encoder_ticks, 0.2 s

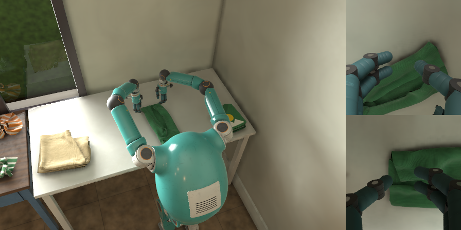R joints 117 40 -87 61 -75 77 35, 638 -62 82, 4 13 -99, -99 -16 -6, 29, tips 0 -24 145, 12 23 147, -12 23 147. L joints 137 44 -125 73 -44 60 7, 601 103 90, -1 -12 -99, 87 -50 5, 30, tips 0 24 145, 12 -23 147, -12 -23 147. Torso joints 400. Base. Camera -726 443 1608, 59 -27 -76, -37 -93 4
3376,2498,1059,2737,1199,2924,2449,29,0,-24,145,12,23,147,-12,23,147,3603,2545,630,2884,1549,2736,2123,30,0,24,145,12,-23,147,-12,-23,147,400,0,0,2048

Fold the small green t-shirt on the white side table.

3374,2487,1059,2719,1205,2930,2469,29,0,-24,145,12,23,147,-12,23,147,3587,2511,626,2825,1577,2743,2203,30,0,24,145,12,-23,147,-12,-23,147,400,0,0,2048
